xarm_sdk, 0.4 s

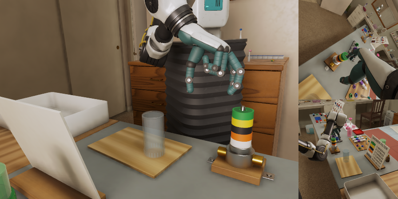R 546 -289 186, 12 -8 -99, 58 81 0, 71, tips 15 3 125, 24 89 125, 6 90 125, -10 41 63, -22 39 56. Camera 964 -538 296, -93 24 -27, 26 96 -5
arm.set_servo_cartesian([545.8, -288.6, 186.1, 179.9, 8.2, 144.3])
arm.set_gripper_position(630)
arm.move_thumb(15.2, 3.5, 124.6)
arm.move_index(23.9, 89.3, 125.3)
arm.move_middle(6.4, 89.9, 125.1)
arm.move_ring(-10.3, 41.1, 62.6)
arm.move_little(-21.9, 39.2, 56.4)

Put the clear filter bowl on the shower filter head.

arm.set_servo_cartesian([490.1, -365.4, 163.7, 180.1, 2.6, 144.3])
arm.set_gripper_position(633)
arm.move_thumb(15.2, 3.6, 124.6)
arm.move_index(23.9, 89.5, 125.3)
arm.move_middle(6.6, 89.9, 125.0)
arm.move_ring(-10.3, 41.1, 66.0)
arm.move_little(-20.7, 39.4, 59.5)
